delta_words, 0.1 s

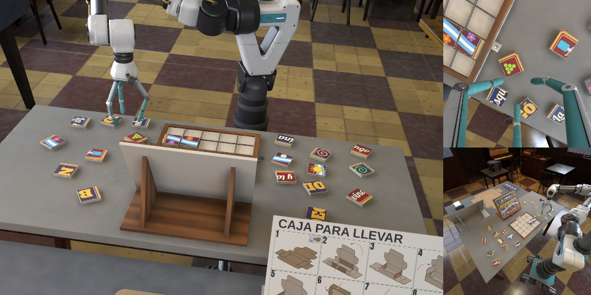R -260 874 1509, 0 100 0, -99 0 12, 72, tips 0 -43 199, 37 21 200, -36 21 200. Base. Camera 936, 3 54 84, 100 -6 0

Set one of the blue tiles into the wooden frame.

R left 73 down 1 away 19 ccw 1 close 1t500500500i500500500m500500500 B500500500
